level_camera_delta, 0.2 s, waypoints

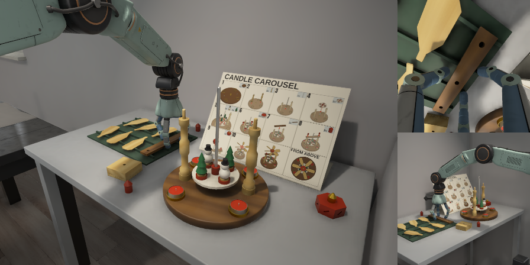R -94 369 782, 0 100 0, 79 0 -62, 60, tips 0 -38 147, 33 19 146, -33 19 146. Base. Camera 399, 0 40 92, 100 -1 0

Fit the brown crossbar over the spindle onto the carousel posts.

R500504500500500500499t500499500i501500500m500500500 B500500500
